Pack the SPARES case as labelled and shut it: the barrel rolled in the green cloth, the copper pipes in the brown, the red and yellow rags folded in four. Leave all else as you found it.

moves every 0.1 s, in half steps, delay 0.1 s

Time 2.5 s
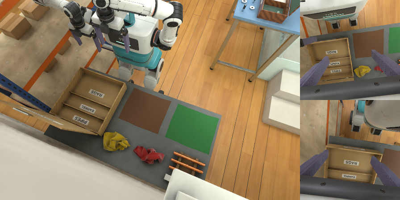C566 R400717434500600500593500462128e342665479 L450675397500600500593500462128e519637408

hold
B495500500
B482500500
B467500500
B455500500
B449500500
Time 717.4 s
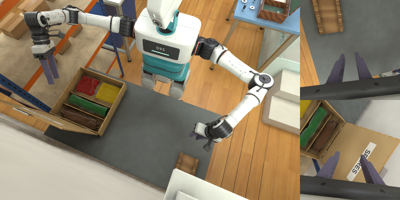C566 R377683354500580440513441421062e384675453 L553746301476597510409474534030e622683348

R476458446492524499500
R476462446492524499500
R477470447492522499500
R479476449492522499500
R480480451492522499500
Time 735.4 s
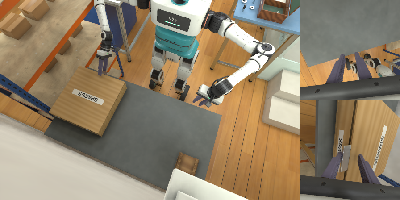C566 R405773420474574438472433431048e409695530 L563746352477597512413474542030e635683392

R500506500e497496495
R500506500e498498497
R500506500
R500504500
hold
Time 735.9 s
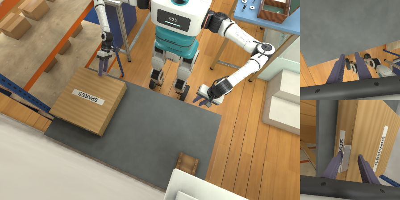C566 R405774420474574438472433431048e408694529 L563746352477597512413474542030e635683392

hold
hold
R500502503500500500514 L500500500500500500540
R501502504502502499527 L500500500500500500540
R505500507503502498500 L500500500500500500540
R509492509508500497540 L500500500500500500540
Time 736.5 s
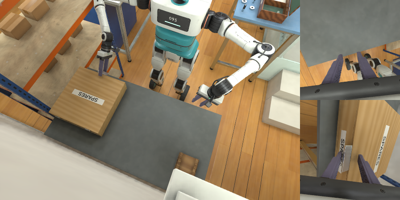C566 R405775420474575439471434431048e408694529 L563746352477597512413474542053e635683392

R511486512509500496540 L500500500500500500536
R513480515511500495535
R518472519515500494500
R521466522517500493500
R524458520517500493500
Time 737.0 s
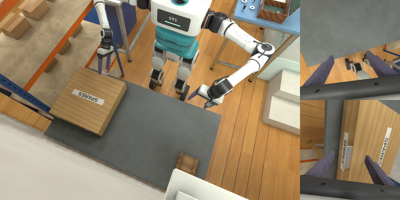C566 R409769424478582448468443424100e409693530 L563746352477597512413474542100e635683392

R526452516517500493500
R528446512517498493500
R527444508517498493500
R525440504518500494500
R524438503518502494500
